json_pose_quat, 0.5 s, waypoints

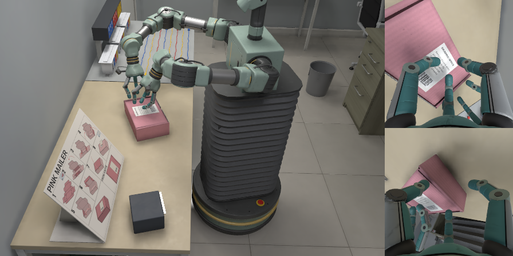R 561 -97 89, -6 39 -92, -85 -50 -15, 86, tips 0 -51 147, 44 25 147, -45 26 147. L 557 25 117, 49 9 -87, 86 15 49, 40, tips 0 28 147, 24 -14 147, -24 -14 147. Base. Camera 620 1412 1105, -17 -75 -64, -98 20 3
{"right": {"position": [0.561, -0.097, 0.089], "rotation": [0.158, -0.857, 0.474, 0.124], "gripper": 0.086, "thumb": [0.000, -0.051, 0.147], "index": [0.044, 0.025, 0.147], "middle": [-0.045, 0.026, 0.147]}, "left": {"position": [0.557, 0.025, 0.117], "rotation": [0.164, 0.621, 0.741, 0.197], "gripper": 0.040, "thumb": [0.000, 0.028, 0.147], "index": [0.024, -0.014, 0.147], "middle": [-0.024, -0.014, 0.147]}, "base": [0.000, 0.000, 0.000]}

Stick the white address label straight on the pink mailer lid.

{"right": {"position": [0.561, -0.102, 0.068], "rotation": [0.193, -0.881, 0.410, 0.134], "gripper": 0.087, "thumb": [0.000, -0.050, 0.147]}, "left": {"position": [0.595, 0.032, 0.090], "rotation": [0.170, 0.622, 0.737, 0.203], "middle": [-0.025, -0.014, 0.147]}}
